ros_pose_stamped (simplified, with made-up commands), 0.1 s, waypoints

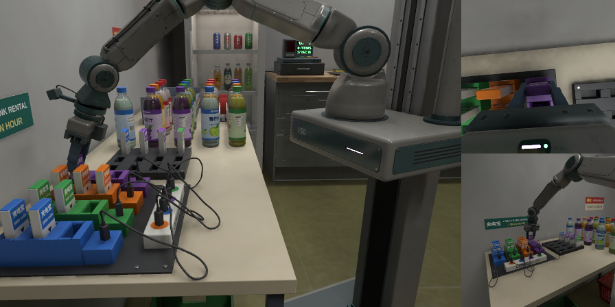R 733 -186 86, 33 -13 -93, -38 -93 0, 45. Base. Camera 707 685 357, -38 -87 -30, -92 40 0
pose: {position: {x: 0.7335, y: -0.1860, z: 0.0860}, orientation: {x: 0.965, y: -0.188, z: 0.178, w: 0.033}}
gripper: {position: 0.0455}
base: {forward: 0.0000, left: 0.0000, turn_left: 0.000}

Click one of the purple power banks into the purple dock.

pose: {position: {x: 0.7337, y: -0.1861, z: 0.0879}, orientation: {x: 0.966, y: -0.186, z: 0.174, w: 0.031}}
gripper: {position: 0.0645}
base: {forward: -0.0001, left: 0.0000, turn_left: -0.001}
